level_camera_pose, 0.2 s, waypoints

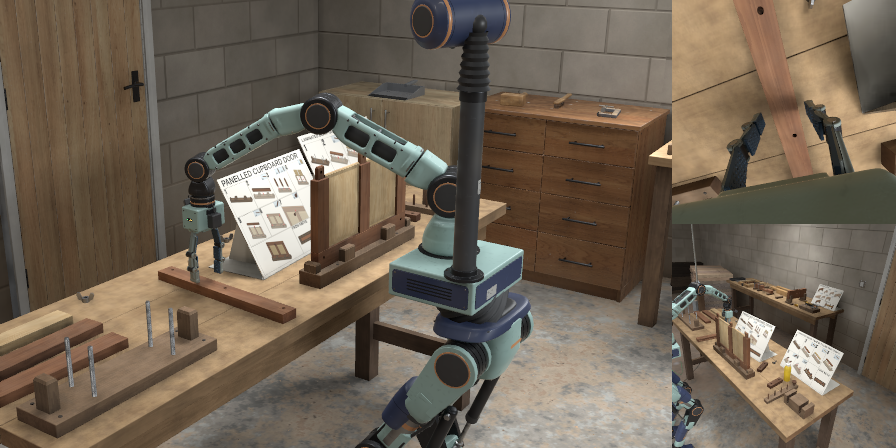R -339 843 2140, 1 100 0, 62 0 78, 72. Base. Camera 905, 0 32 95, 100 0 0
R415711785501600500562500578072 B500500500

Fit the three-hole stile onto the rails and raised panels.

R415712785
